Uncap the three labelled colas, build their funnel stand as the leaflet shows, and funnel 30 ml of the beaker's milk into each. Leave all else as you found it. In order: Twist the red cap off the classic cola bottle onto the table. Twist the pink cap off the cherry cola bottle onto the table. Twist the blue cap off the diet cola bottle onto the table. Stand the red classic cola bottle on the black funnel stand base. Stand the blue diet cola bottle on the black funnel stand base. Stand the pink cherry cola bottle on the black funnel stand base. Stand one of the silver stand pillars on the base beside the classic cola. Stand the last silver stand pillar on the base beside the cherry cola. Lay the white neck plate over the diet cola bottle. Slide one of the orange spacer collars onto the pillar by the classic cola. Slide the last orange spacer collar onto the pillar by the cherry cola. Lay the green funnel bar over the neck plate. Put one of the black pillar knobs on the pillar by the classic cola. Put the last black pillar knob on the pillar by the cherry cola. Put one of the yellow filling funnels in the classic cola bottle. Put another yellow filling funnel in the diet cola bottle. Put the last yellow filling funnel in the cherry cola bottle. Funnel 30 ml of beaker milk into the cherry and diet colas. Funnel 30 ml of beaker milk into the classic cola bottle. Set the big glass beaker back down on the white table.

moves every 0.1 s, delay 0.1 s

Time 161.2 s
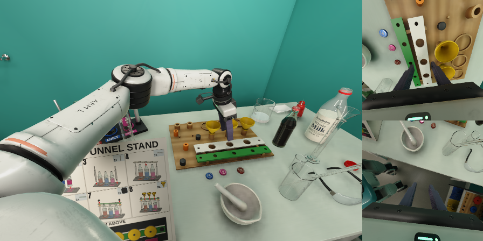C535 R581583261494598519596500530042e615513179 L551607377526597504485500599058e472533332 E536535

hold
hold
hold
hold
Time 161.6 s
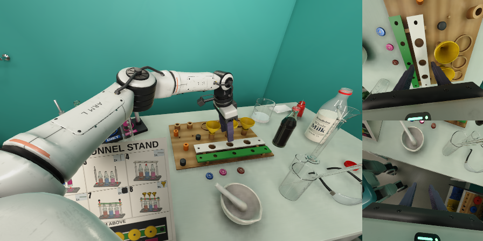C535 R581583261494598519596500530042e615513179 L551608377526597504484500599058e472533332 E536535

L501503501
L501508501
L502515502
L503520503
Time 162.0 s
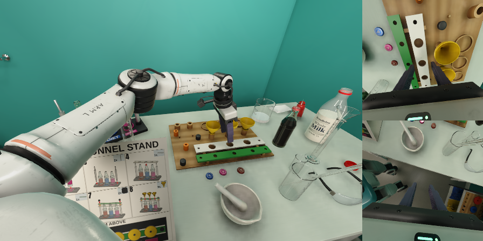C535 R581583261494598519596500530042e615513179 L552611378526597504484500599058e474535332 E536535

L505523503
L506524502
L505521501
L504516501
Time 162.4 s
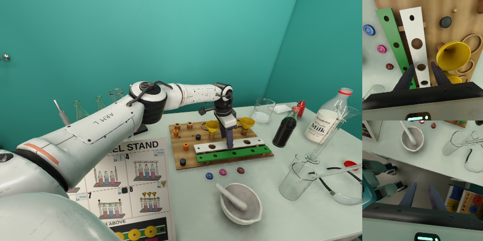C535 R581583261494598519596500530042e615513179 L554621379526596504484500599058e479542329 E536535

L502511501
L502513500500500501482
hold
hold
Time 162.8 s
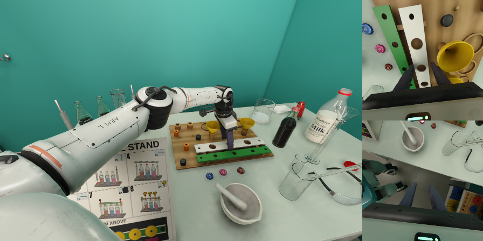C535 R581583261494598520596500530042e616513179 L555621379526597503484501599058e482543329 E536535

hold
hold
hold
L500513501501501500500
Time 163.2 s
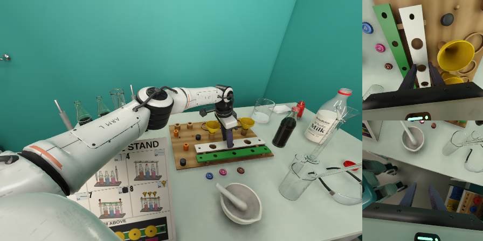C535 R581583261494598520596500530042e616513179 L555621379526596503484501599040e482543329 E536535

hold
hold
hold
L499506500
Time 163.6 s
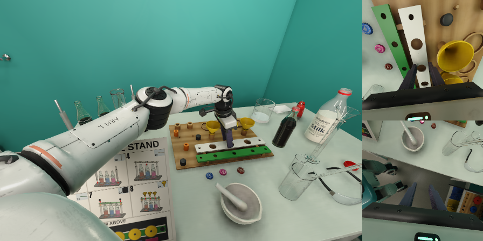C535 R581583261494598520596500530042e616513179 L555621379527596503484501599040e482543329 E536535

L497500499501500501518
L496495499
L497491500
L498491500
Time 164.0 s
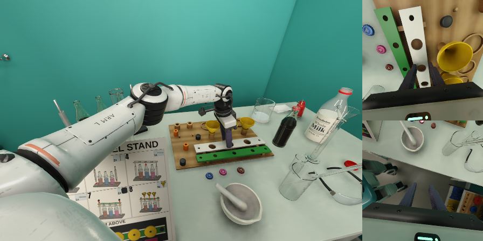C535 R581582261494598519596500530042e615513179 L554619378526596504484500599053e478541330 E536535

L499495500
hold
hold
L500500500
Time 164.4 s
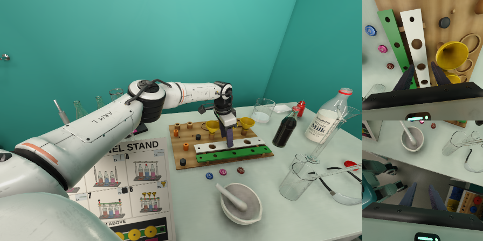C535 R581582261494598519596500530042e615513179 L553618378526597504484500599058e477540330 E536535

hold
hold
hold
hold
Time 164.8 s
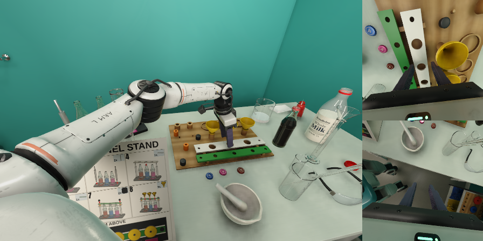C535 R581583261494598519596500530042e615513179 L553618378526596504484500599058e477540330 E536535

hold
hold
L500501499
L500503499
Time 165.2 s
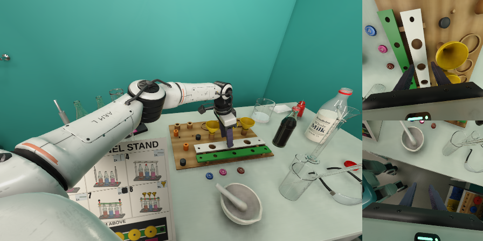C535 R581583261494598519596500530042e615513179 L553618378526596504484500599058e477540330 E536535

L501505499
L501506499
L502507499
L502509500
